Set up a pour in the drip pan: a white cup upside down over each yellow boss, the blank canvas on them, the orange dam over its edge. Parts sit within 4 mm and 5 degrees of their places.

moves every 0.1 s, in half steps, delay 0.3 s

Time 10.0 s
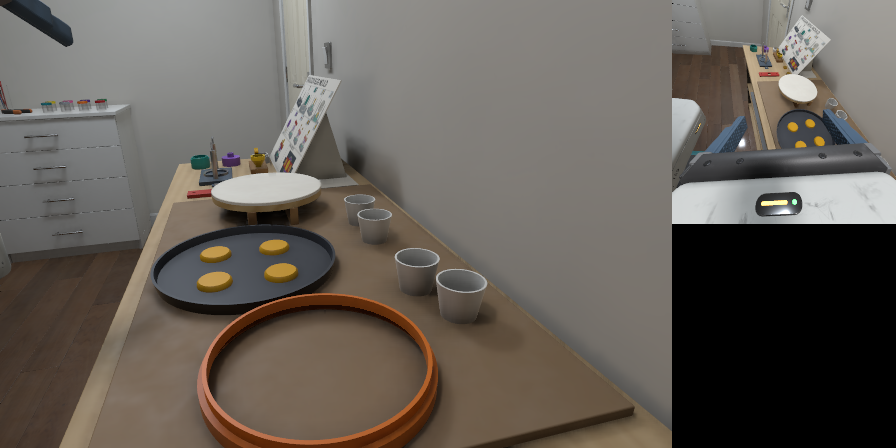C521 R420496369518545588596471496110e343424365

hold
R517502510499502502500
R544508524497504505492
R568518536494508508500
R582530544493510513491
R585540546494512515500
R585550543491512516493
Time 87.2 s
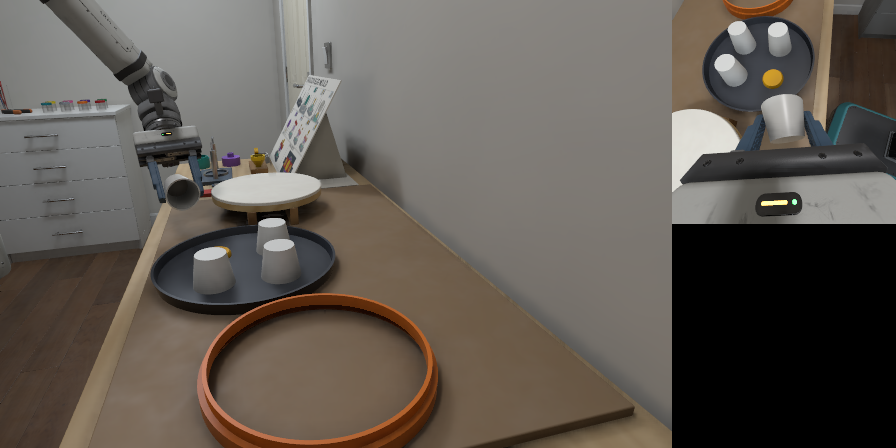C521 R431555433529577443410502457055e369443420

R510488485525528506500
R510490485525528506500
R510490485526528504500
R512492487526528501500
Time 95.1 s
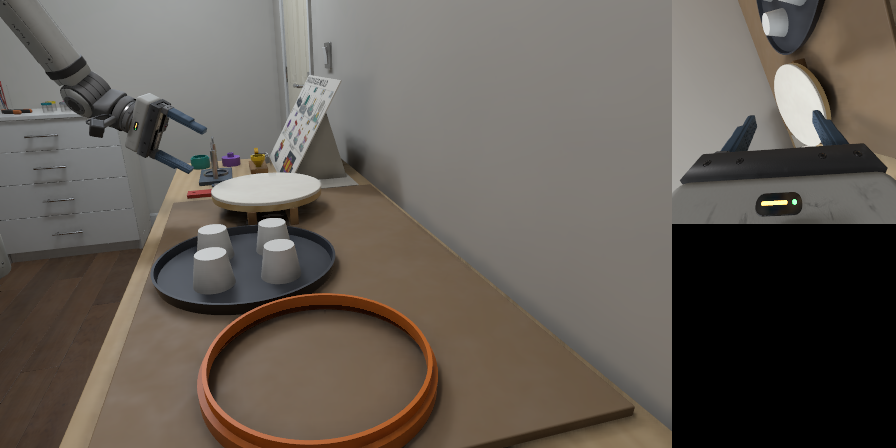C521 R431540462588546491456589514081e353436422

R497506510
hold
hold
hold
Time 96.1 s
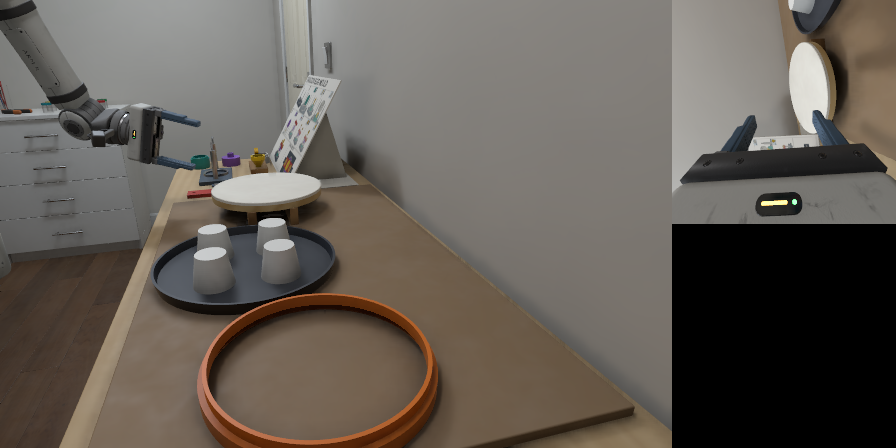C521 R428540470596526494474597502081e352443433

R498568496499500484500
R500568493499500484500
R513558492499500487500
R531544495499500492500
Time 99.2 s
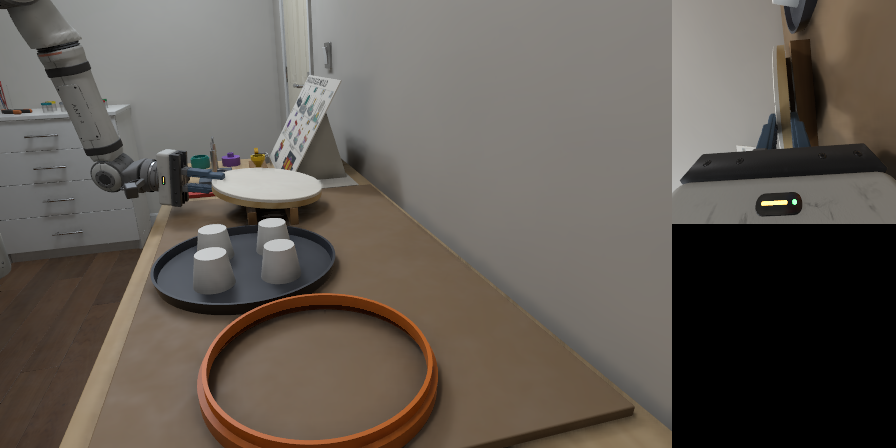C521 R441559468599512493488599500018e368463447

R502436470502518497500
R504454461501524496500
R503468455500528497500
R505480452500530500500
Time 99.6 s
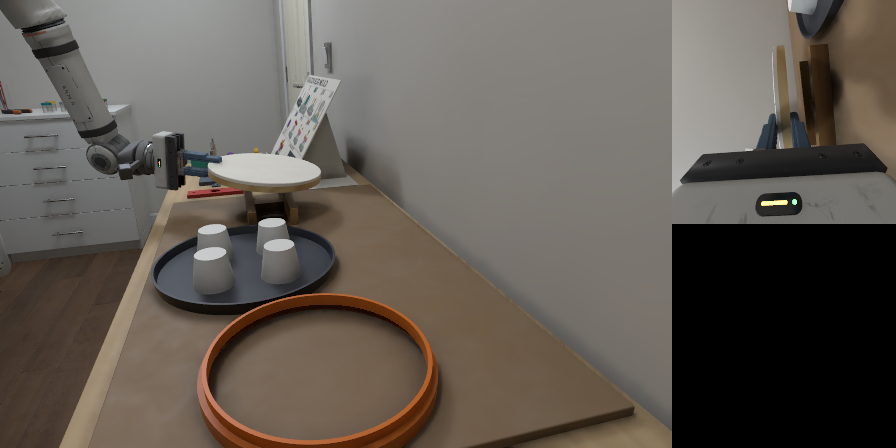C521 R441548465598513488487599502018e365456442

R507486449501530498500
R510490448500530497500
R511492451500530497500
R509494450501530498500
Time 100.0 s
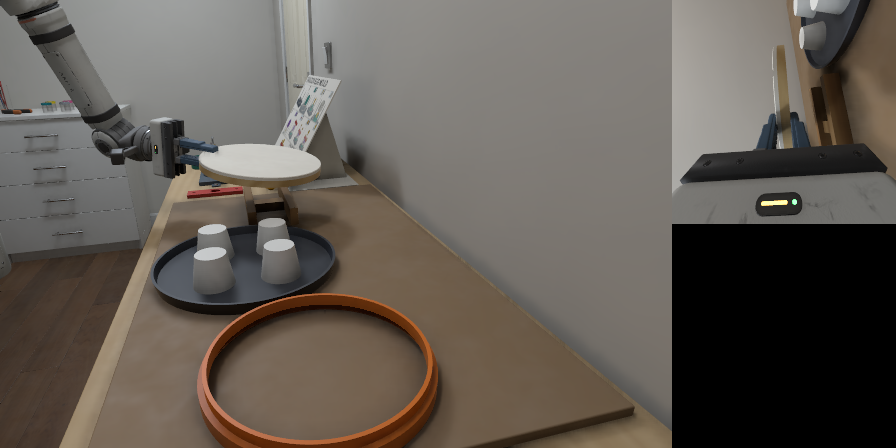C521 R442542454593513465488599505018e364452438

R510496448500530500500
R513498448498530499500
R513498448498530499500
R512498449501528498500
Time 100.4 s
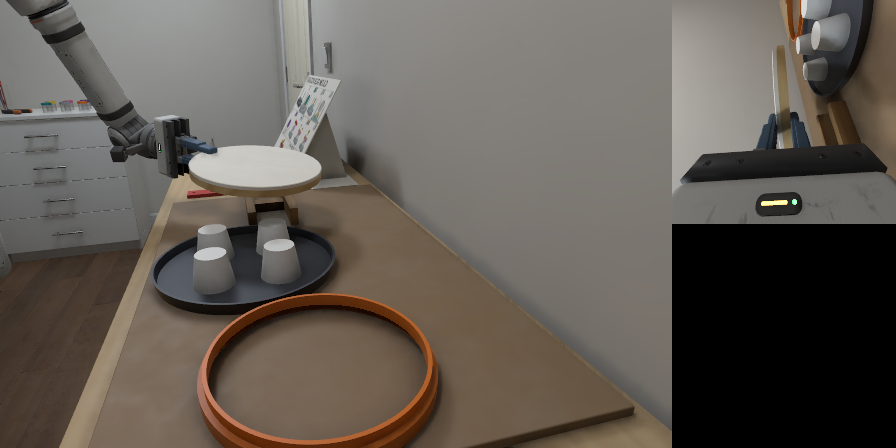C521 R444541444583513446489599508018e367453437

R511498447500528497500
R514502446498530499500
R516502447500530500500
R516502450500526500500
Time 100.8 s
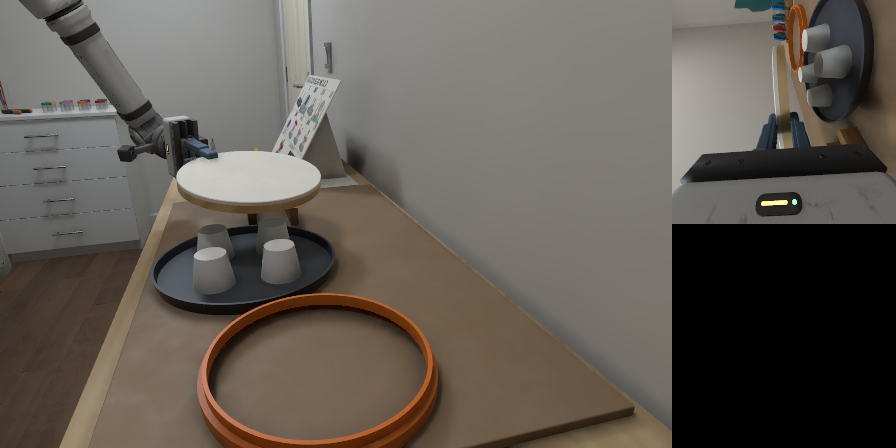C521 R447541433569514429491599511018e373455435

R511502457498522499500
R507502476498514499500
R503498492
hold
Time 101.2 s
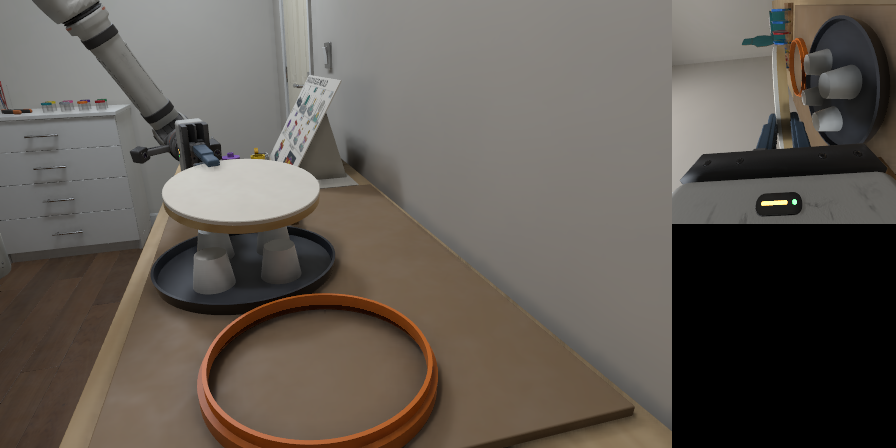C521 R450542421552515416493599513018e380458432

hold
R500498500497500498500
hold
hold
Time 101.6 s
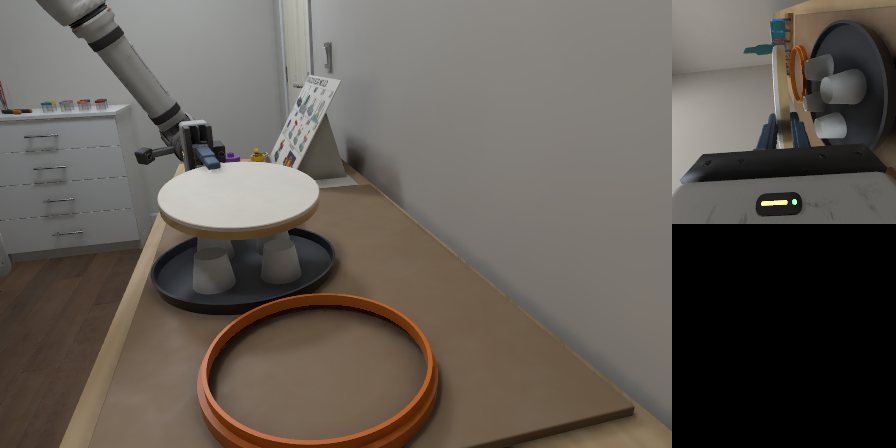C521 R451542419548515414493599513018e382459431

R499524502495500497500
R498548503491500496500
R498556503488498496500
R497548500491498496500
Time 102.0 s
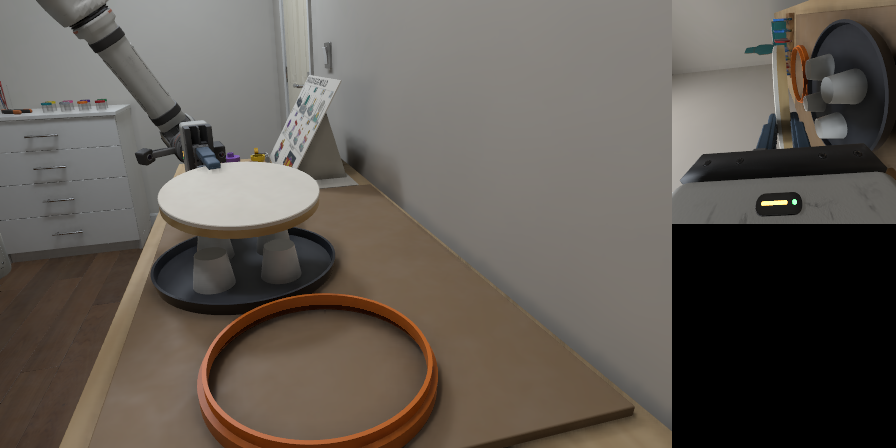C521 R451544419548513413495599512018e383461432

R497536500
R499528502
R500522500
R500518500
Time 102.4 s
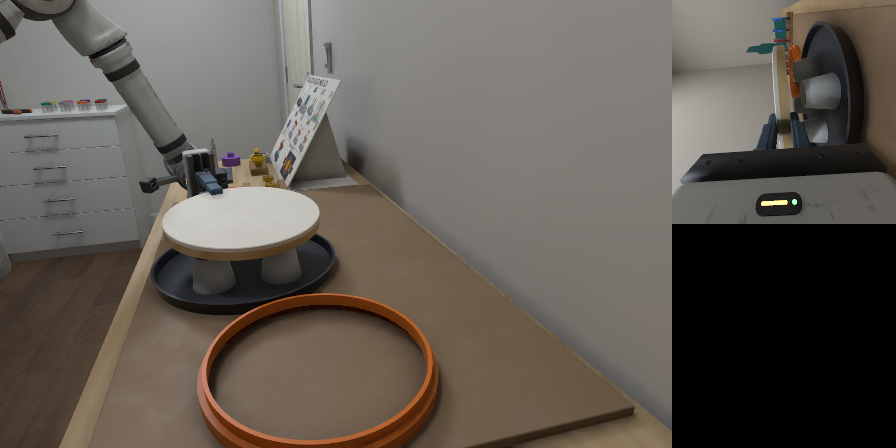C521 R450555420549507413496600506018e388471437

R500512500
R500506500502500501540
hold
hold
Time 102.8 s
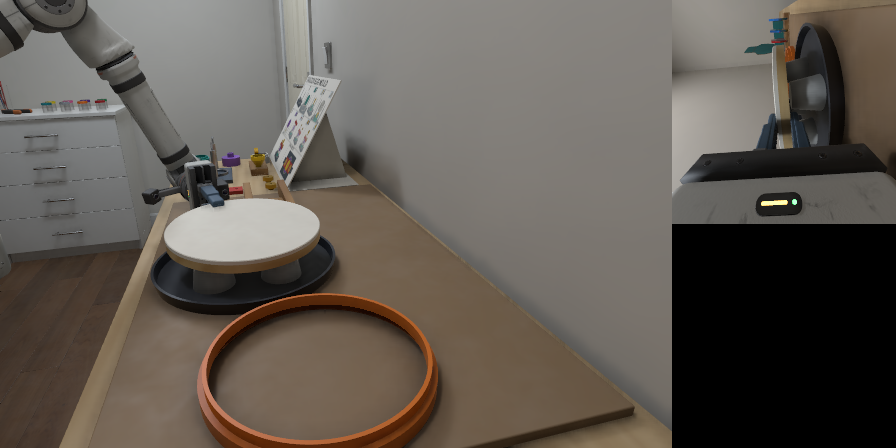C521 R450558420549505413497600504018e389474439

hold
hold
hold
hold
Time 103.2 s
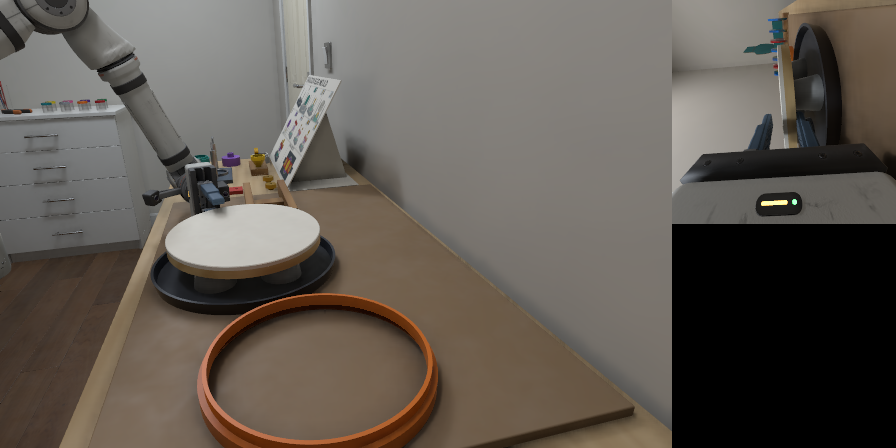C521 R451559420549506413496600505037e389474439

hold
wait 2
R488500523
R476496544
R474480550500496500500
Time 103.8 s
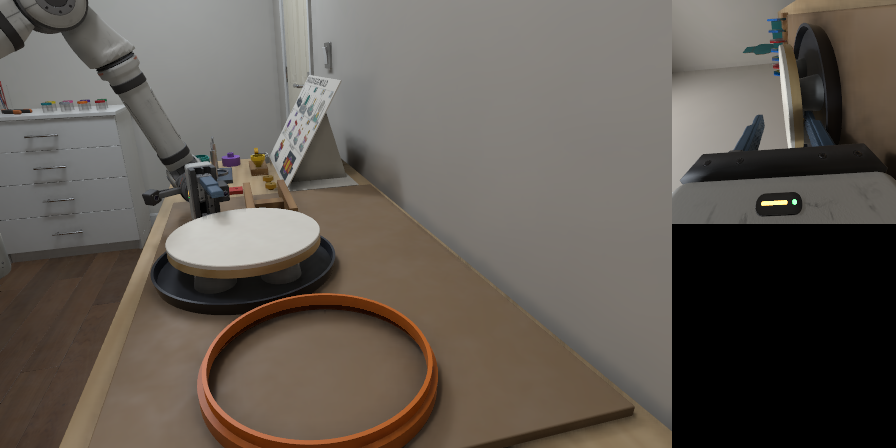C521 R450559420549507413496600506058e389474439

R480462538500490500500
R492444514499482502500
R505434493497474505496
R514446478498468506500
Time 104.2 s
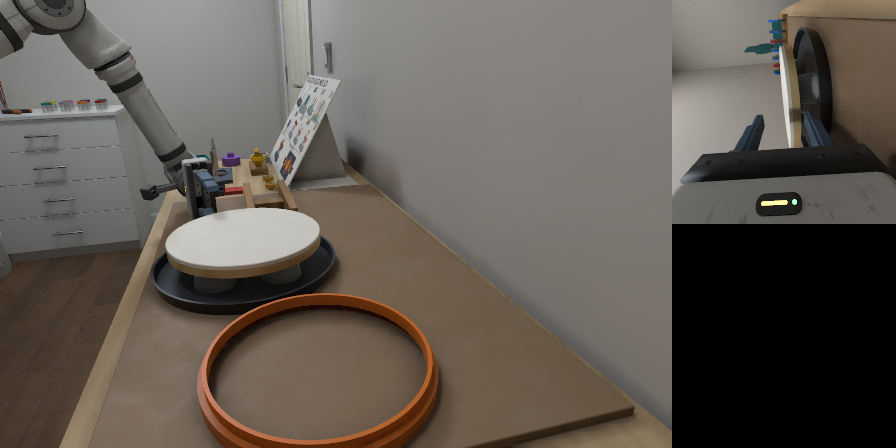C521 R447557427550507414496600506058e385473442

R515468469499464509495
R517484463500464510500
R518492458503466512495
R515498454507466515500
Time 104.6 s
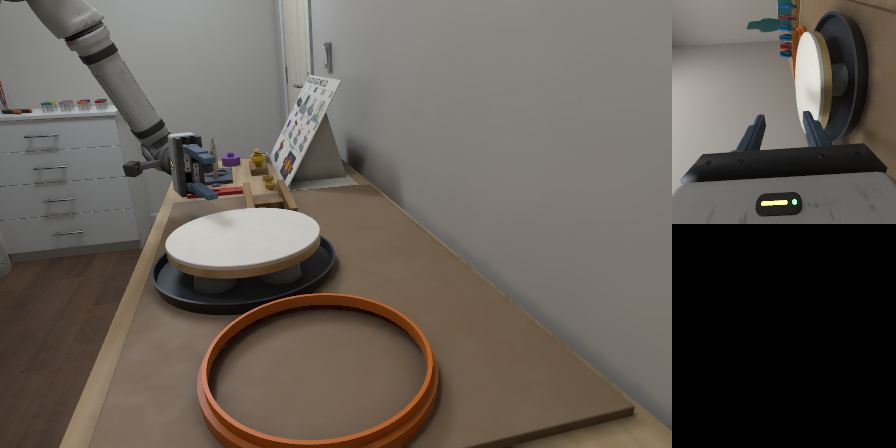C521 R447544426568508427491600503050e377457434

R515502452508468516495
R516502447511470515500
R518504444514470518496
R517504438515472520500
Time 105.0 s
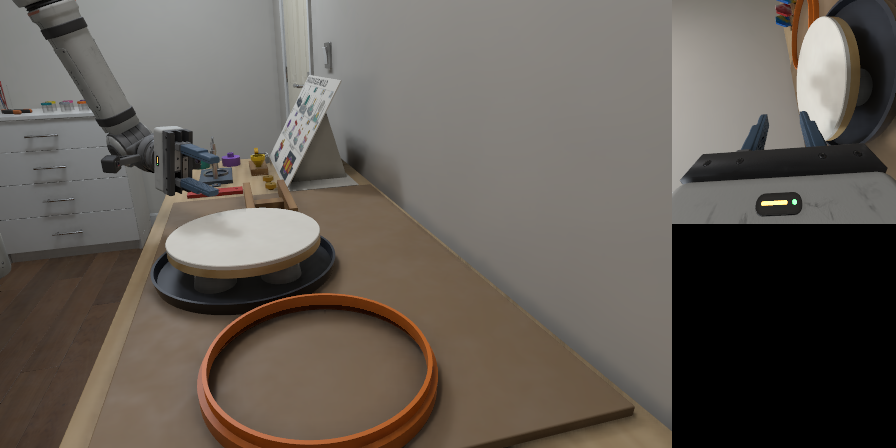C521 R451543418582516444482598502045e375449424

R516504433515472520497
R516502426515474520500
R518502420513474524500
R520502414509474526500
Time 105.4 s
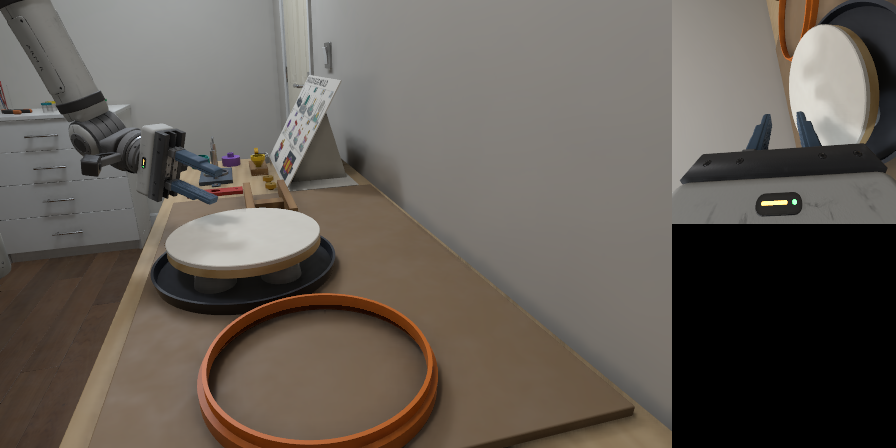C521 R455544406588532466468595506036e373439407

R518504410503476527500
R517504411497476528500
R515502414490478527500
R514502419483480527500
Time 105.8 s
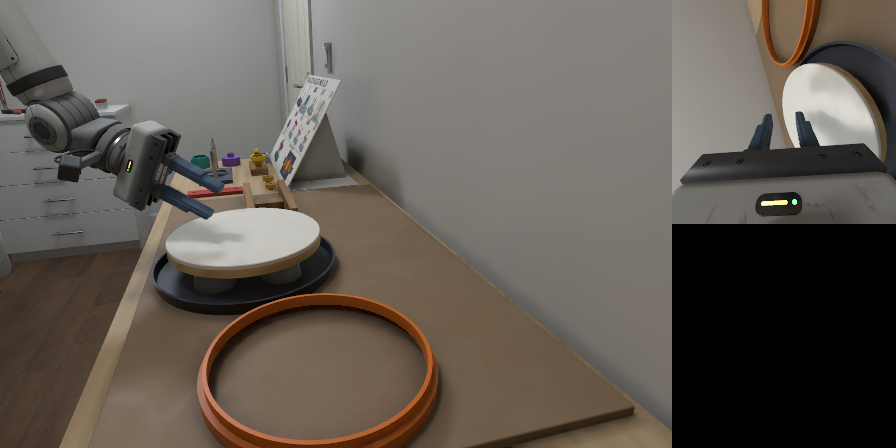C521 R459545389586549487451587507033e368432387

R514502426480480525500
R510502431476482523500
R509502433474484523500
R510502438472486522500
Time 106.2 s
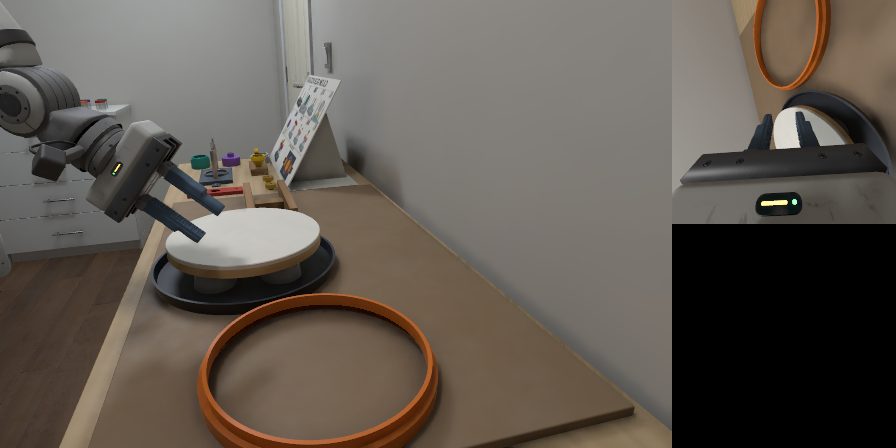C521 R463545370575566497434575492033e365430375

R510502441473486520500
R509500443472488519500
R508496441469490519500
R509496443467492518500
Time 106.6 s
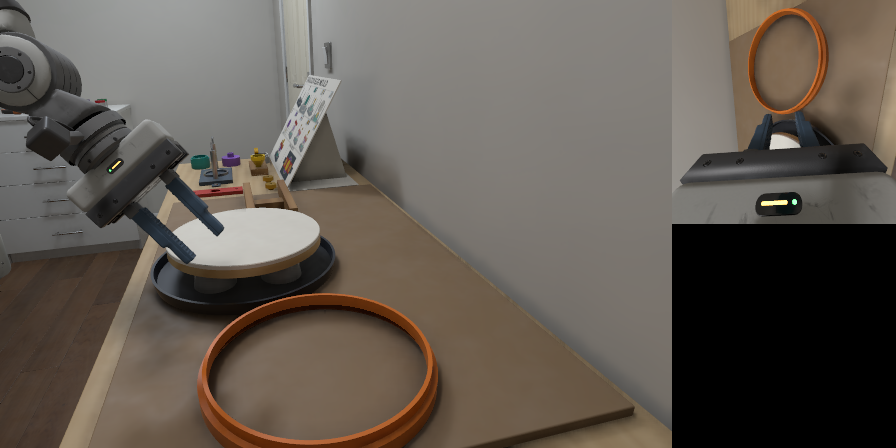C521 R465546356564577492425559470033e367431370

R510496445468492517500
R508498447468492517500
R506500450467492516500
R507500456467492516500
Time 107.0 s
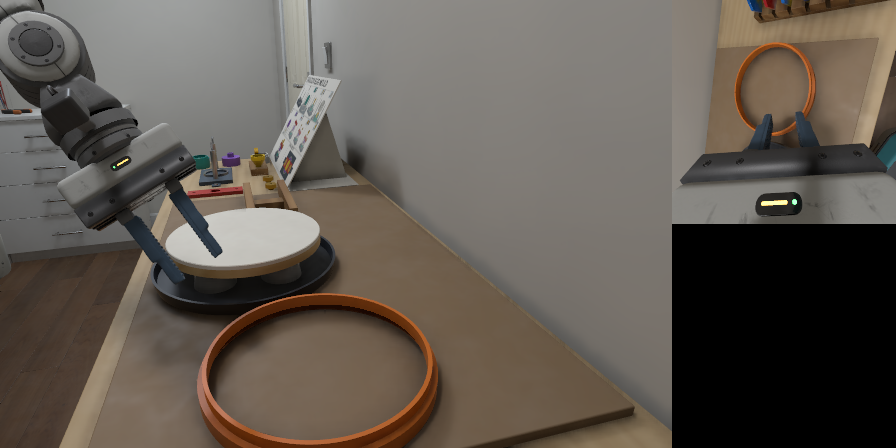C521 R467546342552582477421536451033e371434368

R506502460468492514500
R505512472472492512500
R503516485476494510500
R502512494487496505500
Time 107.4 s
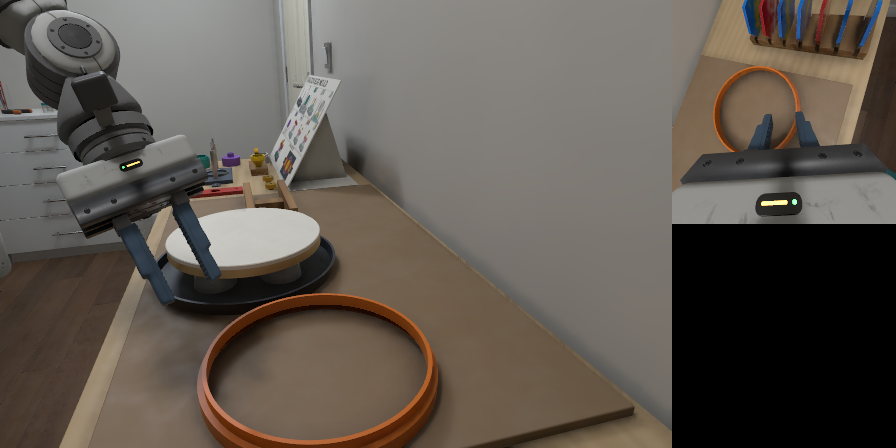C521 R469547331544580460421513440033e376437368

hold
hold
hold
hold
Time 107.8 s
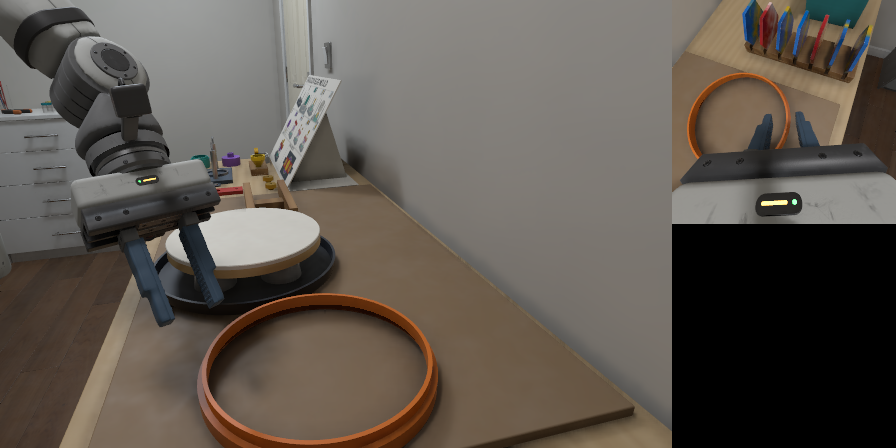C521 R470549328542577451424500435033e380439368

hold
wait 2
R507526487500500500495
R516552474500500500492
R521562471502500501500
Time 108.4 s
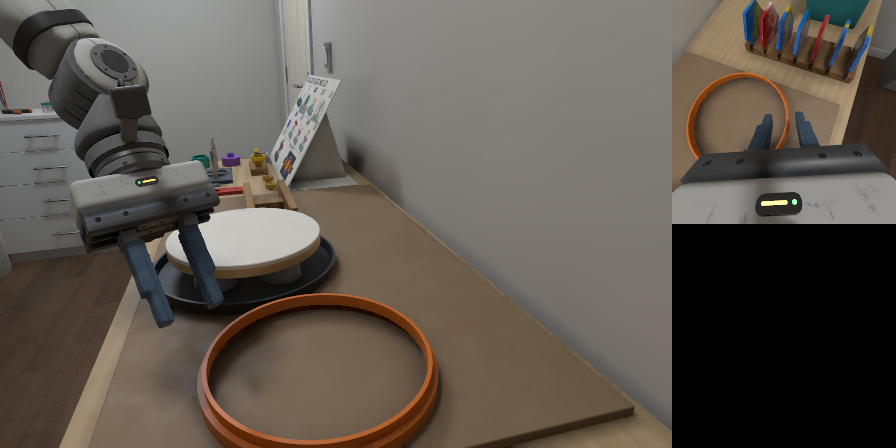C521 R470549328542577451424500435033e380439368

R519558474
R511546481501500498500
R508538489
R505530493
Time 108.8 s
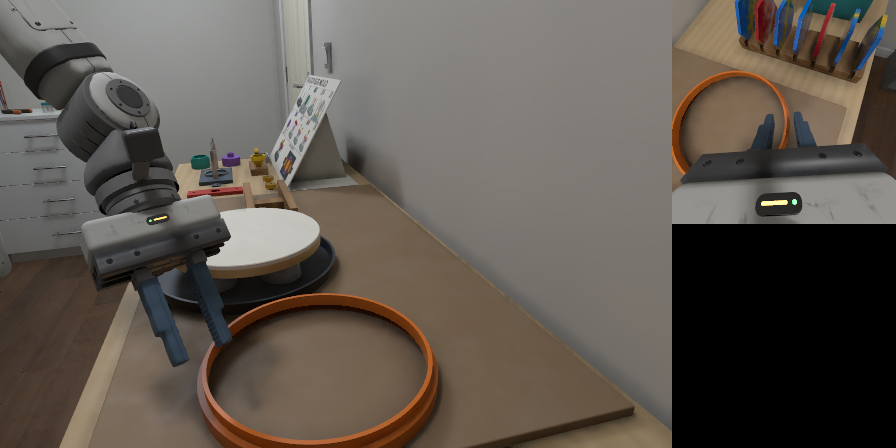C521 R473558324541577452424500435024e387444365

R502526497
R501516498
hold
hold
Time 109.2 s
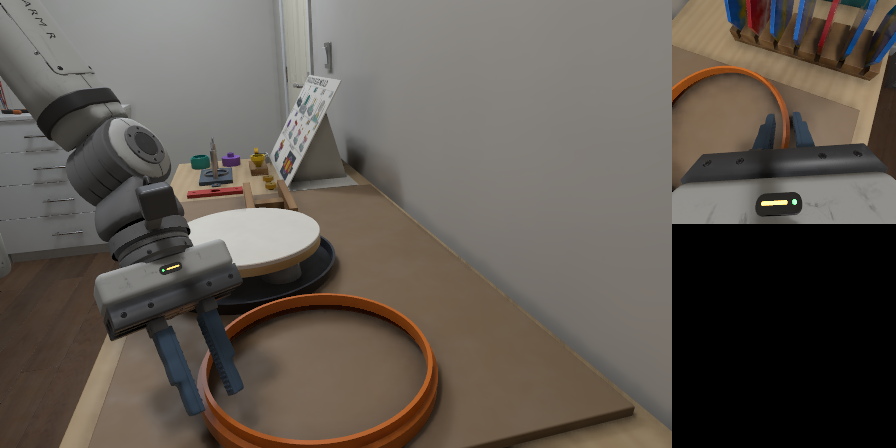C521 R474567321542577452424501436025e393450362

R500498500
R500498500500500500475
hold
R500500500
hold
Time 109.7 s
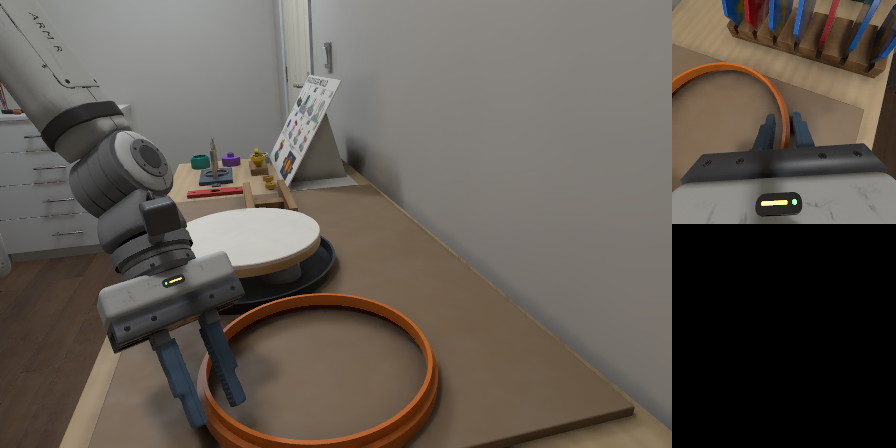C521 R475569321542577452424501435025e394451362

hold
hold
hold
hold
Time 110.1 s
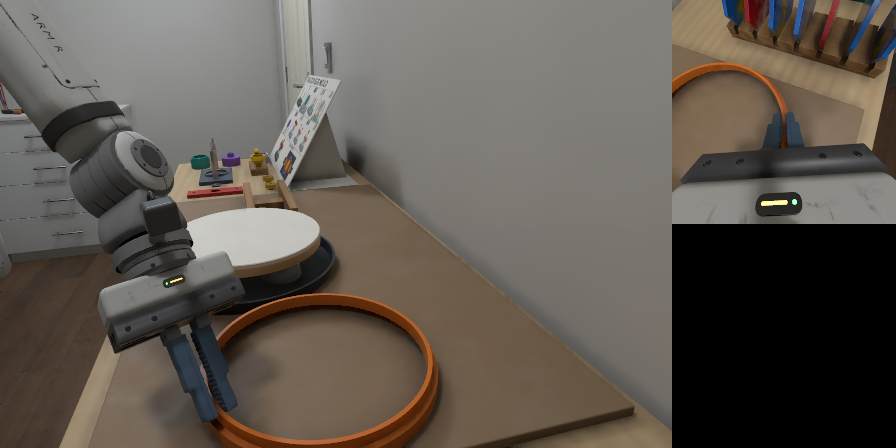C521 R475569321542577452424501435004e394451362

R499470502
R499442504500498500500
R494426515500496500500
R489426529500492500500
R482432546501488498500
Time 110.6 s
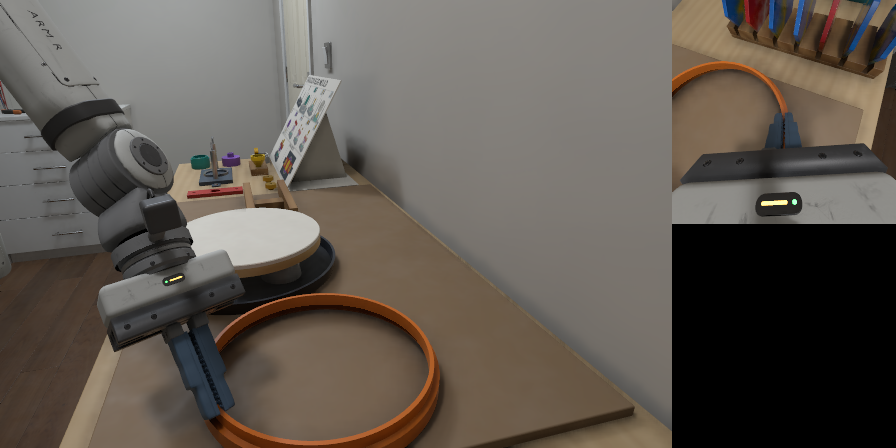C521 R475567321542577452424501435003e393450362

R476442561501482498500
R472456576500478500500
R471472585500478500500
R470486589502476501500
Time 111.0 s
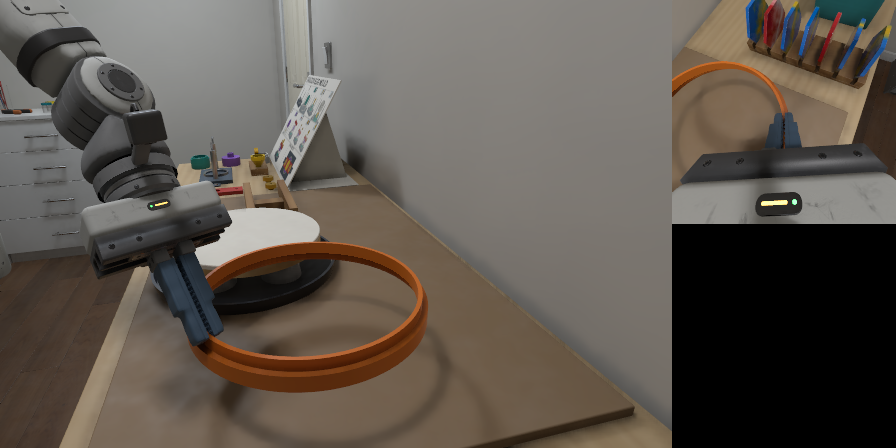C521 R472550329546577455429501430003e379438368

R469494588502476501500
R470500587500476500500
R471504588501478498500
R473508582503478500500
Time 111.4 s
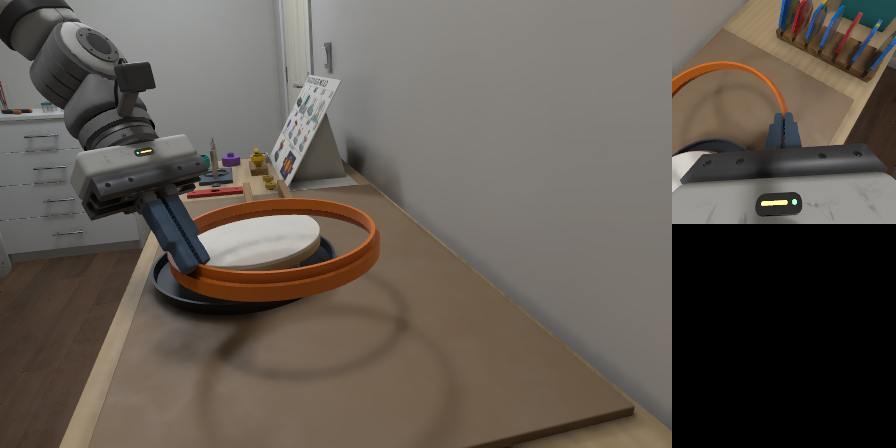C521 R466545345552577463441501420003e371433373

R475512573502480501500
R480520562500484500500
R485524551500486500500
R492516529
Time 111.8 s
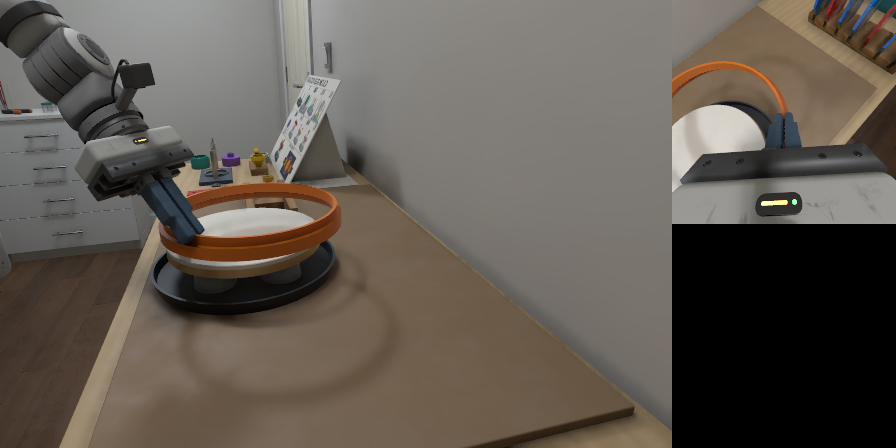C521 R459546365558577473457501410003e364430379

R496504509
hold
hold
hold
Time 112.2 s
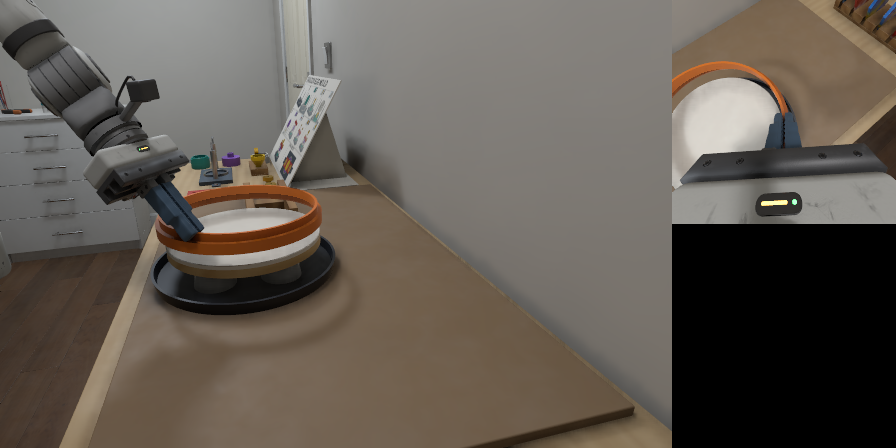C521 R456550374560577478464501407003e365430381

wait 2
R505510506
R506522512503500500500
R506524509
R502518504
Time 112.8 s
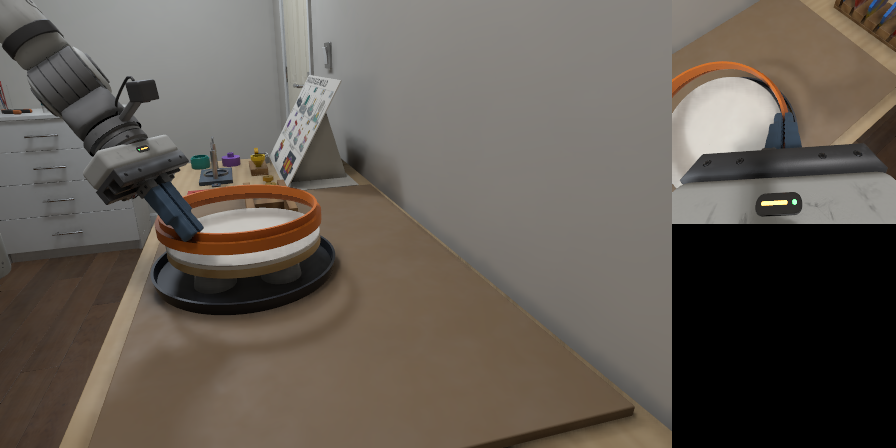C521 R456550374560577478464501407003e365430381

R499512502
R499512502
R500514500
R500512500
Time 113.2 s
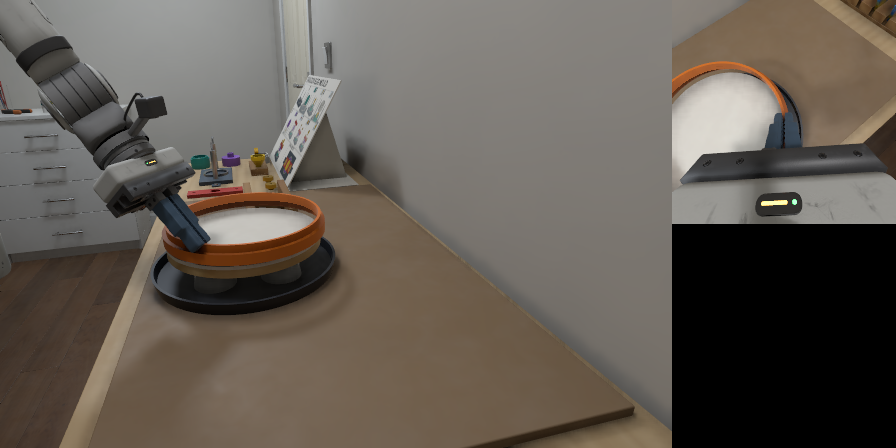C521 R457555376560577478464502407003e369432382

R502508501
R502502501500500500521
hold
hold
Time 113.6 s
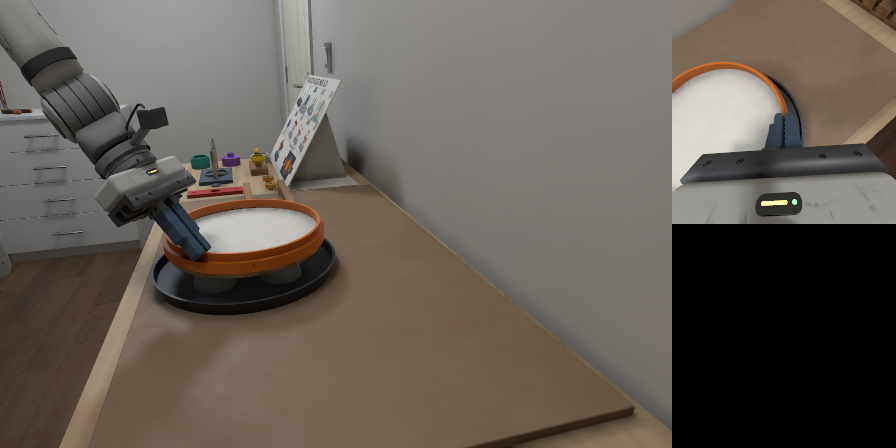C521 R457557376560577479464501407003e372433383

hold
hold
hold
hold
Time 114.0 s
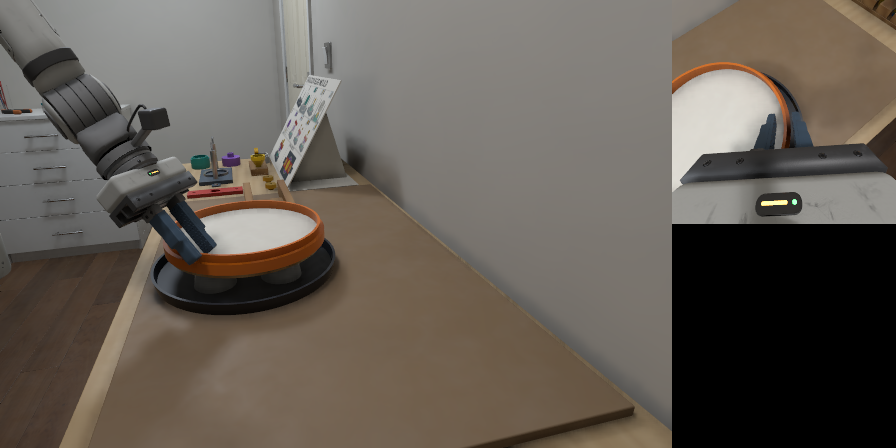C521 R457558376560577479464501407024e372434383

hold
R493470503500500500503
R488442503500500500518
R478428506
R477434508500500500531
R479444509
R477450508499500502530
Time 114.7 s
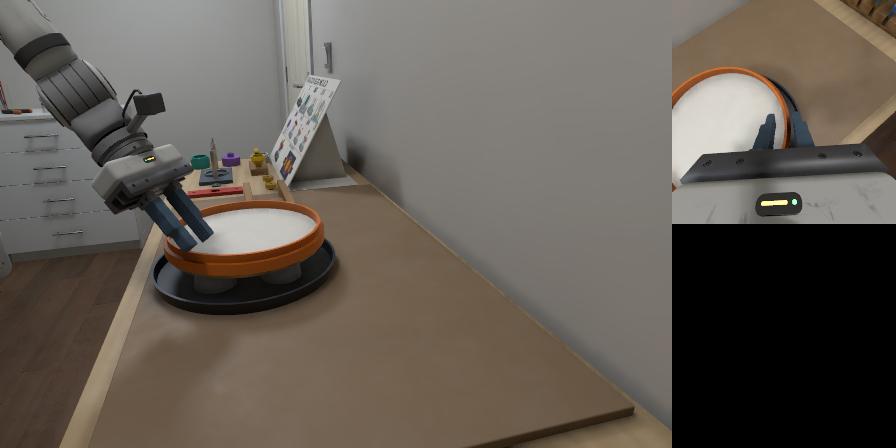C521 R456551376560577479464502407029e366431382

R477454508
R477454508500500500529
R478454506
R480454508500500500527
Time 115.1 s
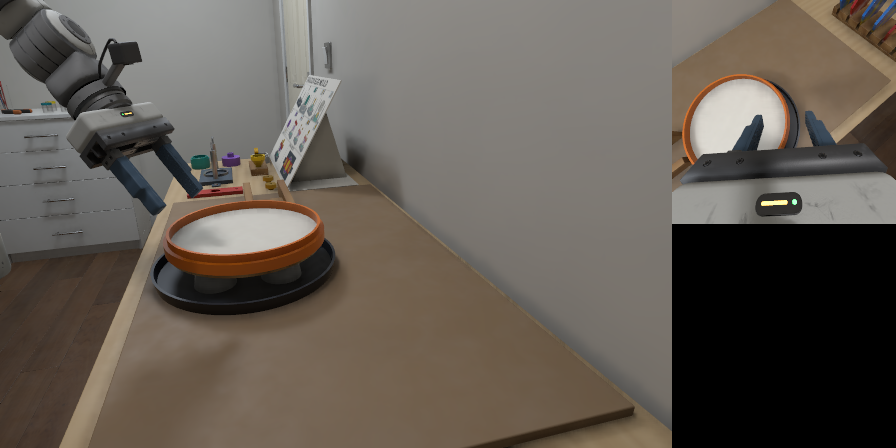C521 R451538378560577479465501407065e352426382

R480456508
R481460509
R487474505
hold
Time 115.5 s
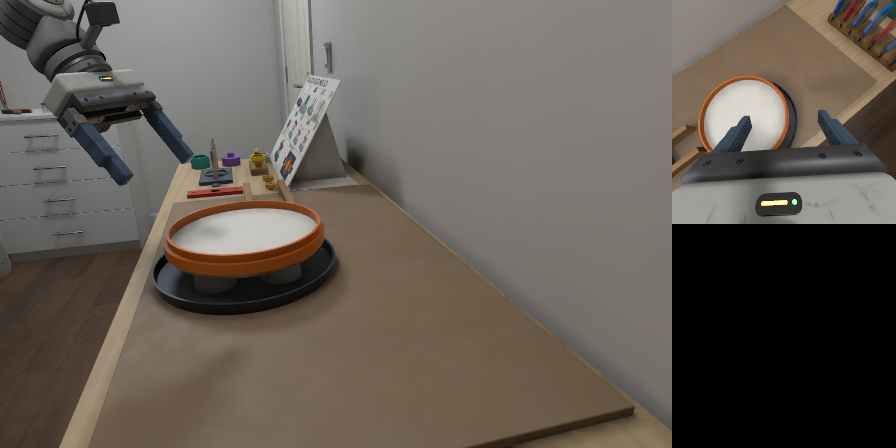C521 R445527380560577479465501406105e338423380

hold
hold
hold
hold
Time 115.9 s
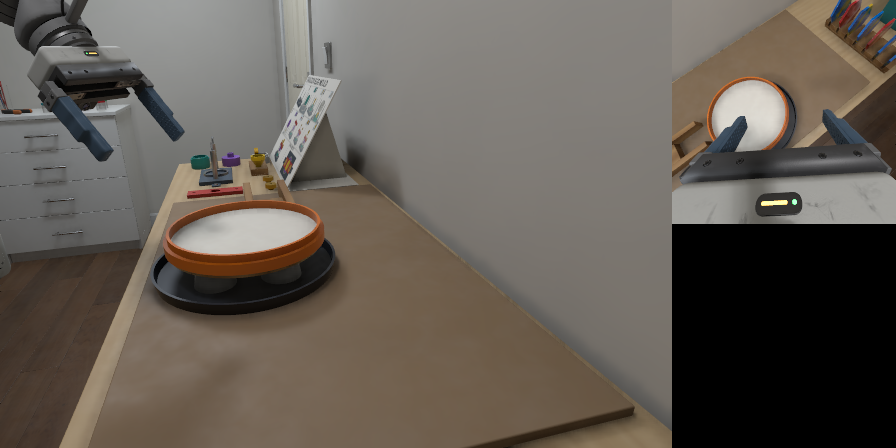C521 R443523381560577479465501406110e334422380

hold
R511520495500500500483
R520542492500500500466
R526552491
R523550492500500500460
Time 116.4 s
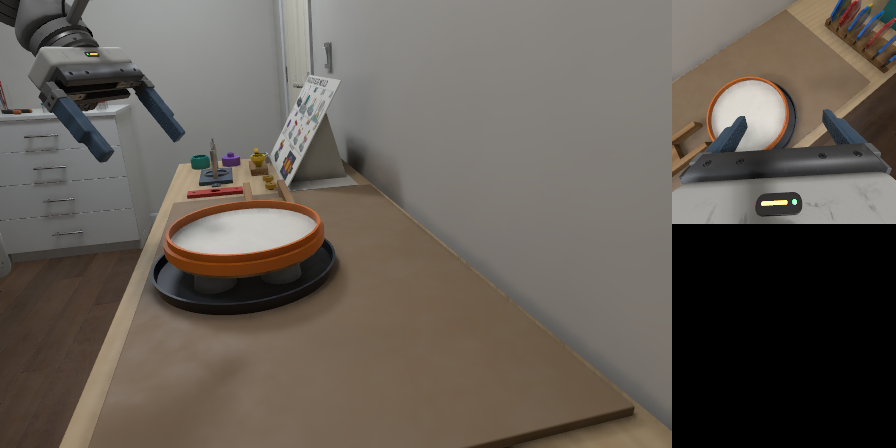C521 R443523381560577479465501406110e334422380

R523548492500500500465
R524550490500500500460
R524550490500500500466
R521550491500500500460
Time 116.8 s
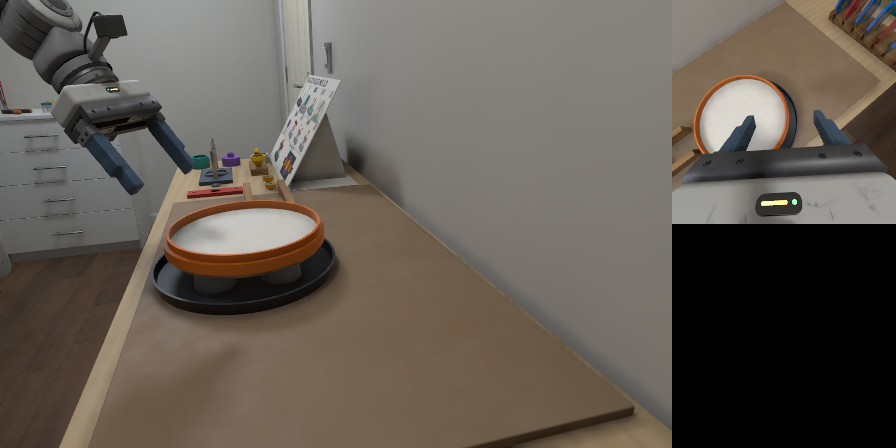C521 R448534379559577479465501407080e345424381

R523550492
R523550492500500497476
R516544494
R510536497
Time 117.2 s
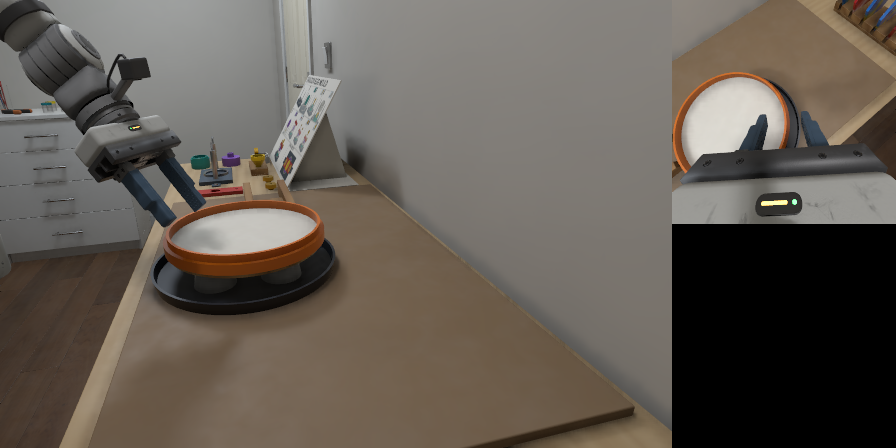C521 R453545377559578478464501407044e358428382

R507530497500500500500
R507526497
R503516500
hold
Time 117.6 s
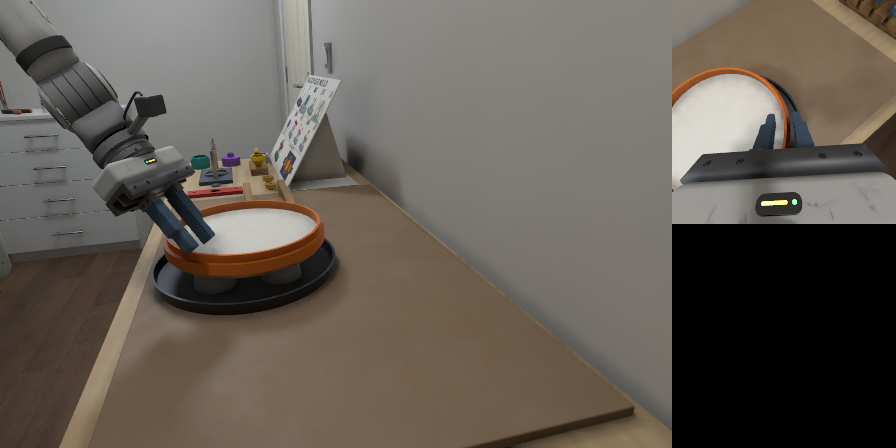C521 R457555376560577478464501407024e369432383

hold
R500500500500500500476
hold
hold
